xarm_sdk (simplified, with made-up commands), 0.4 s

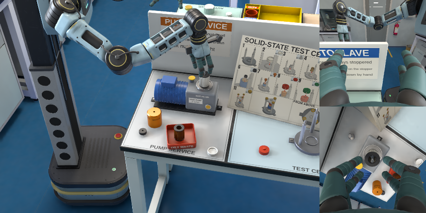R 583 -255 1004, 12 4 -99, 33 -94 0, 40, tips 19 -28 131, 19 28 131, -19 28 131, -19 -29 131. L 441 110 1094, -22 -97 -11, -98 22 -1, 112, tips 19 66 131, 19 -66 131, -19 -66 131, -19 66 131. Base. Camera 503 -1634 2050, -5 74 -67, 100 3 -5
right.set_servo_cartesian([583.5, -254.8, 1004.2, -179.9, -7.4, 19.2])
right.set_gripper_position(308)
right.move_thumb(18.9, -28.1, 131.2)
right.move_index(18.6, 28.5, 131.3)
right.move_middle(-18.6, 28.4, 131.3)
right.move_ring(-18.6, -28.5, 131.3)
left.set_servo_cartesian([440.6, 110.1, 1093.6, -176.9, -83.9, -105.7])
left.set_gripper_position(850)
left.move_thumb(18.6, 66.1, 131.0)
left.move_index(18.6, -66.1, 131.0)
left.move_middle(-18.6, -66.1, 131.0)
left.move_ring(-18.6, 66.1, 131.0)
base.move(0.0, 0.0, 0.0)

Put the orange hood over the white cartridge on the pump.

right.set_servo_cartesian([510.4, -287.0, 1006.7, -180.5, -20.2, 18.4])
right.set_gripper_position(595)
right.move_thumb(18.9, -47.1, 131.2)
right.move_index(18.6, 47.5, 131.3)
right.move_middle(-18.6, 47.4, 131.2)
right.move_ring(-18.6, -46.5, 131.3)
left.set_servo_cartesian([440.2, 110.1, 1093.6, -176.5, -83.8, -106.1])
base.move(-0.1, 0.0, 0.0)
